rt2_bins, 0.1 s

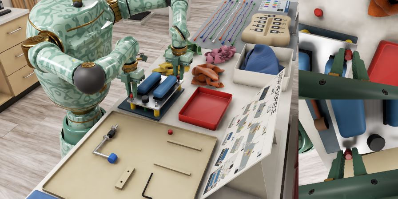R 353 -58 87, 0 0 -100, 100 -6 0, 17. L 483 148 84, -1 1 -100, 100 -6 -1, 17. Base. Camera 881 -894 737, -39 72 -57, 90 44 -6

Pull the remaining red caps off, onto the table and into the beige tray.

0 128 128 130 128 128 128 255 128 128 129 128 128 128 255 128 128 128
